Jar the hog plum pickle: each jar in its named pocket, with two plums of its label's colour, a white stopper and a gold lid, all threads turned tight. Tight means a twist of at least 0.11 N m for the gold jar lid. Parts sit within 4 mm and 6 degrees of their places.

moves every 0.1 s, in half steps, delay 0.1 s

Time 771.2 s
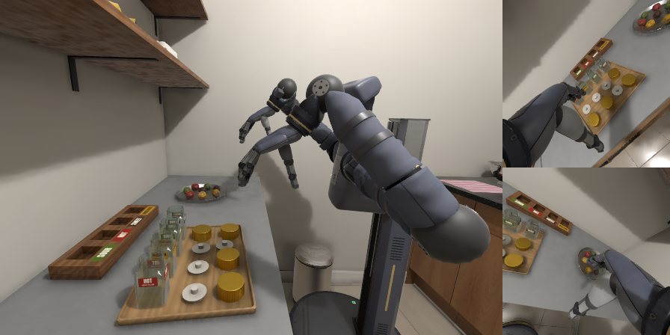C513 R506526468500600500402500521096t515488623i521606624m504606625r487607622l472604602e549489541 L511540375500600500598500479096t515512623i521394624m504394625r487393622l472396602e578546330

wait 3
Re498496502 Le504498499
hold
Re497492503 Le510492500
Re495488503 Le513490499
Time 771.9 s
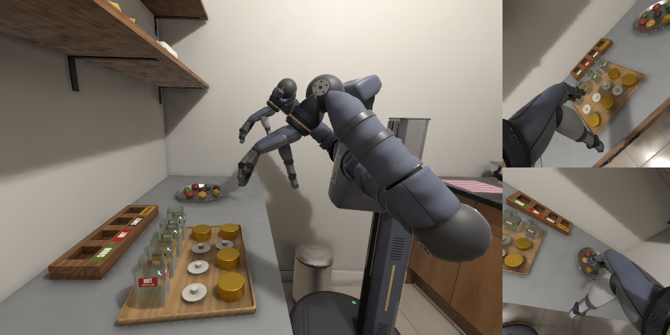C513 R506526468500600500402500521096t515488623i521606624m504606625r487607622l472604602e549488541 L511540375500600500598500479096t515512623i521394624m504394625r487393622l472396602e579545330

Re495486503 Le515490499
R500502500e495486503 L502502500e515490499
Re493484503 Le516488499
Re493482505 Le518484500
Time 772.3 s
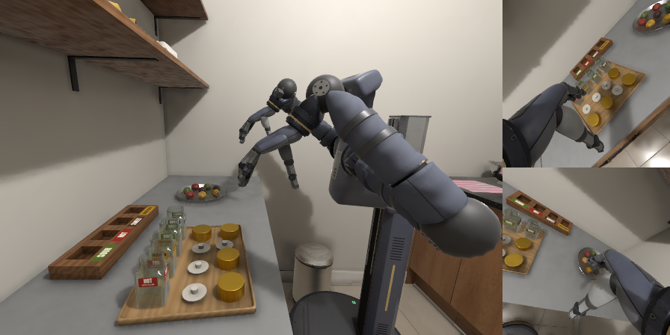C513 R506526468500600500402500521096t515488623i521606624m504606625r487607622l472604602e548485542 L511540375500600500598500479096t515512623i521394624m504394625r487393622l472396602e582542329

Re493482505 Le518482500
Re493480505 Le520482500
Re491478504 Le520480500
Re491478504 Le522478501
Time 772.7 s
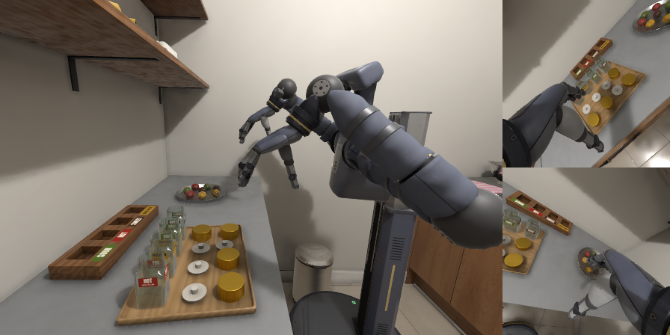C513 R506526468500600500402500521096t515488623i521606624m504606625r487607622l472604602e546480543 L511540375500600500598500479096t515512623i521394624m504394625r487393622l472396602e586538330

Re491478502 L500502500e522476503
Re491476502 Le522476503
Re489476502 Le522474503
R502502500e489476502 Le524472503
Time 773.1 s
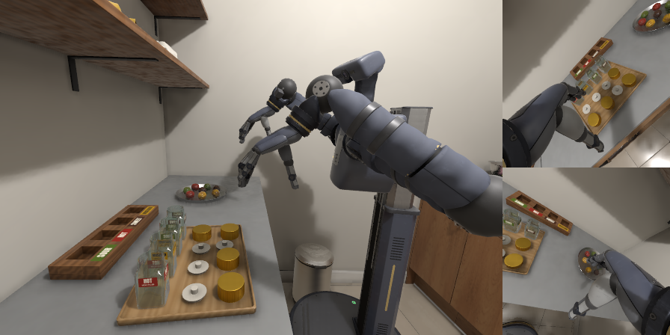C513 R506526468500600500402500521096t515488623i521606624m504606625r487607622l472604602e544475543 L511540375500600500598500479096t515512623i521394624m504394625r487393622l472396602e591533330

Re489476502 Le524470503
Re490476500 Le521470505
Re490476500 Le521470505
Re490476500 Le521468505
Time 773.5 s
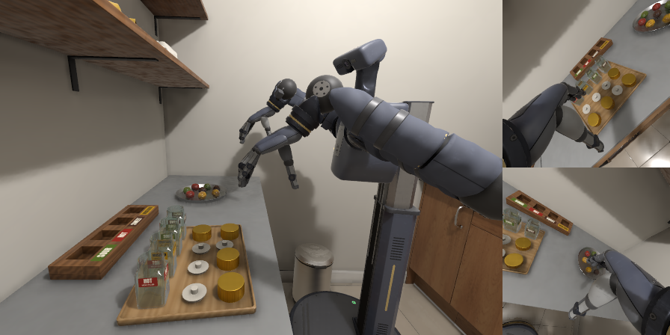C513 R506526468500600500402500521096t515488623i521606624m504606625r487607622l472604602e542470543 L511540375500600500598500479096t515512623i521394624m504394625r487393622l472396602e596526331

Re490476500 Le520466504
Re490476498 Le520466504
Re490478498 Le518466504
Re490480498 Le516466503
